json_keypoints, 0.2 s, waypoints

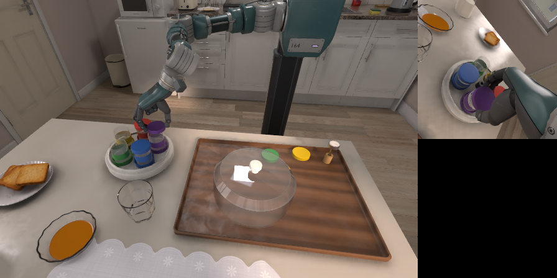R 554 -494 128, -1 -1 -100, 32 -95 0, 52, tips 15 13 124, 24 79 125, 6 80 125, -10 42 56, -22 41 52. Base. Camera 1086 -240 529, -76 -12 -63, -14 99 -2
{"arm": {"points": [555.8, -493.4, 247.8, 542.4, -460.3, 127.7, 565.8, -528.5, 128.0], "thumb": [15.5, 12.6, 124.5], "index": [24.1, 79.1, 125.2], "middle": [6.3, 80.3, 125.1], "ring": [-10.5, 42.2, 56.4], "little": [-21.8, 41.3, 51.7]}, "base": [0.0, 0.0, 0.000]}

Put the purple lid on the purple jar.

{"arm": {"points": [555.1, -495.9, 247.5, 544.5, -469.8, 127.4, 562.7, -524.4, 127.7], "thumb": [16.3, 24.8, 123.4], "index": [23.4, 73.4, 124.5], "middle": [6.2, 74.4, 124.0], "ring": [-10.7, 42.4, 56.2], "little": [-21.3, 41.3, 51.6]}}
